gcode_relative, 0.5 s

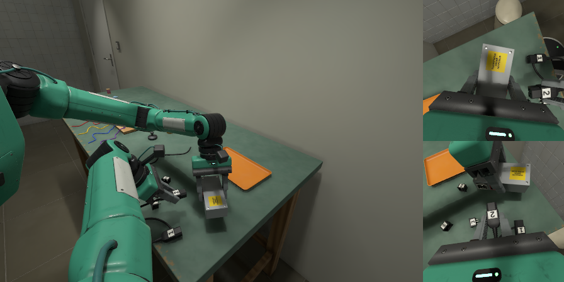R 462 176 90, 60 24 -76, 38 -93 0, 26. L 579 183 79, 5 -31 -95, -100 -9 -2, 62. Camera 540 -264 510, 6 88 -48, 100 -6 2

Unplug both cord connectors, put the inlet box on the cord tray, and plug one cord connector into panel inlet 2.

T1 G91 G1 X8.3 Y49.8 Z-3.1 A0.2 B0.2 C4.5 S13.8
T2 G91 G1 X30.4 Y78.6 Z-5.5 A0.9 B0.5 C-20.3 S46.6
